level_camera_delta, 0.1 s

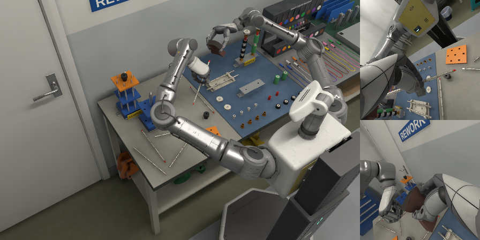R 176 1036 1291, -37 58 -73, -89 0 46, 36, tips 13 19 135, 25 73 136, 7 71 136, -11 74 132. L 115 1149 1163, 13 96 24, -89 0 46, 0, tips 18 -42 123, 19 -58 124, 7 -48 70, -11 -45 62. Base. Camera 1362, 1 78 63, 100 -1 0

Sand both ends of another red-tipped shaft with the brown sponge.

R500500500500500500485t501509500i500497499m500497499r500498500 L500500500t503474486i505523484m500499499r500500500 B500500500
